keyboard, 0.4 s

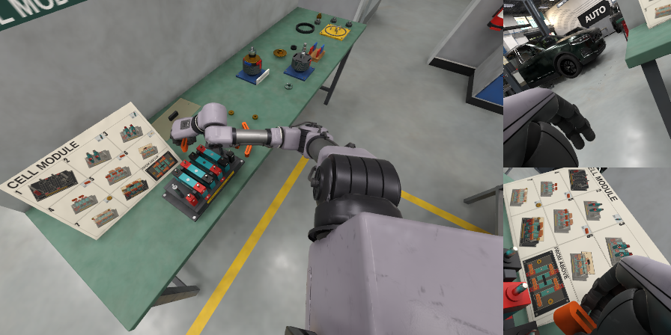R -264 589 469, -24 94 26, -97 -23 -7, 15, tips 15 32 124, 22 61 125, 5 61 125, -12 43 56, -28 40 51. L -120 730 -325, -27 95 19, 95 29 -9, 42, tips 15 -18 124, 23 -75 125, 5 -75 125, -13 -76 122, -34 -76 109. Base. Camera 1527, 0 86 52, 100 0 0

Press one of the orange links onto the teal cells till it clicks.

R> a3 r15 s43 e15 x14
